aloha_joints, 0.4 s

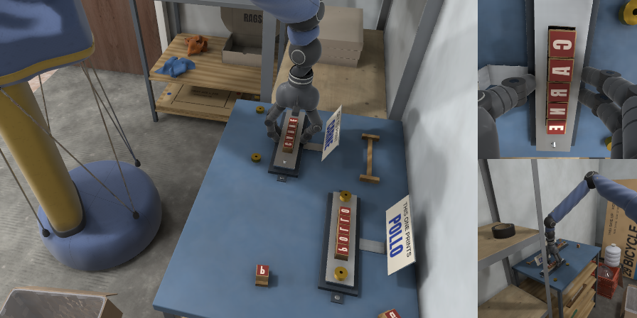R joints -30 116 -3 109 -51 12 -20, 555 -675 34, -3 3 -100, -75 67 4, 52, tips 0 -37 177, 15 37 178, -15 37 178. Torso joints 681. Base. Camera 34 -1345 761, 33 63 -70, 88 -47 -1
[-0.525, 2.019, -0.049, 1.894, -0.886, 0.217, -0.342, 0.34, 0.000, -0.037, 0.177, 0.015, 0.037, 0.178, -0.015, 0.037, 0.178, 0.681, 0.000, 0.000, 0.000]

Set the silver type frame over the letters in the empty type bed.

[-0.524, 2.019, -0.049, 1.894, -0.886, 0.218, -0.342, 0.39, 0.000, -0.042, 0.177, 0.015, 0.043, 0.178, -0.015, 0.043, 0.179, 0.681, 0.000, 0.000, 0.000]
